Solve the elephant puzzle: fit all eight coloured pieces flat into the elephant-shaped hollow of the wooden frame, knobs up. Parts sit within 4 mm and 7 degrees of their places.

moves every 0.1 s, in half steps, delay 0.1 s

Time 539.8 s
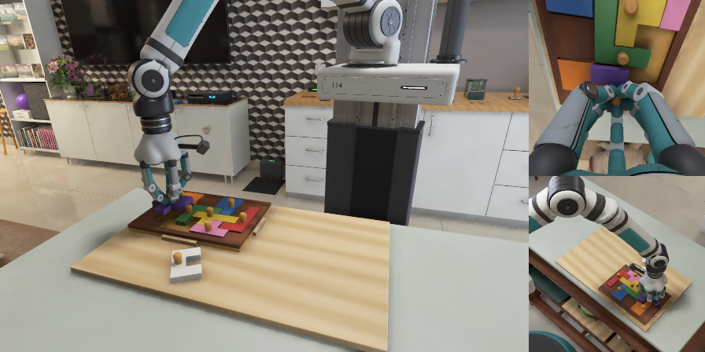C522 R445575412500600500408500461009t500488646i511496647m507509647r493510646l488496646e508439447

R500504500
R499508498497502499500
R499512498
R501514502
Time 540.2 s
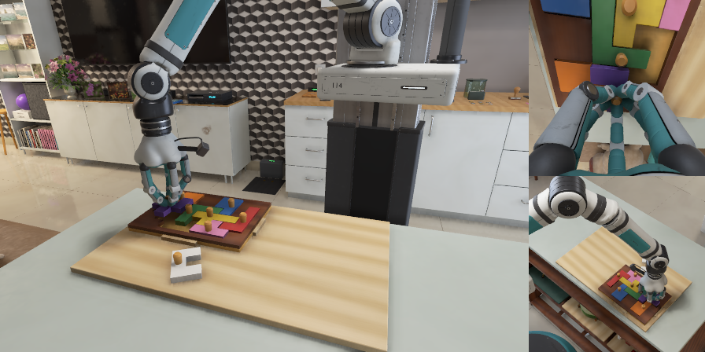C522 R445577411500600499408500462009t500488646i511496647m507509647r493510646l488496646e507440446

R502514504
R501510502
R501504502
R503500501
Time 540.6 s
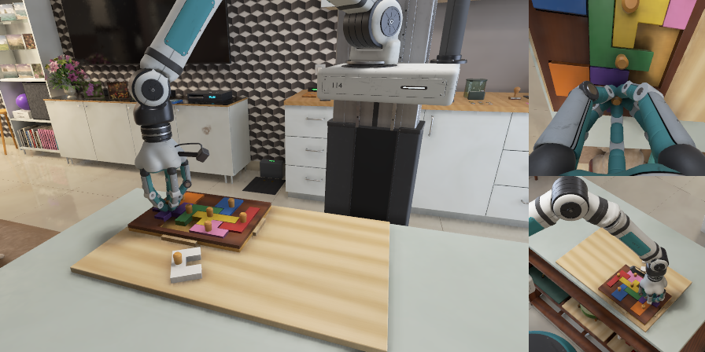C522 R445579412501600499408500462009t500488646i511496647m507509647r493510646l488496646e506442446

hold
hold
R501500502t500509495i486504492m492488492r507489493l513505492
R501502502t500503499i495502498m497496498r502496498l505502498
Rt500499500i501500500m500501500r500501500l499500500
